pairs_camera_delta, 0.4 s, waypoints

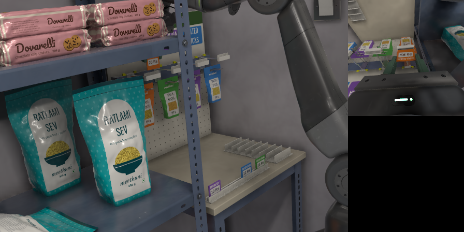R -67 -180 1234, -13 86 49, -71 26 -65, 49. Base. Camera 547, -10 -96 -27

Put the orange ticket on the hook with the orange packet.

position x=-3 y=+7 z=+6 rotation rx=+0.5 ry=-0.2 rz=+0.4 grip=-2 | base forward=+0 left=+0 turn_left=+0.0
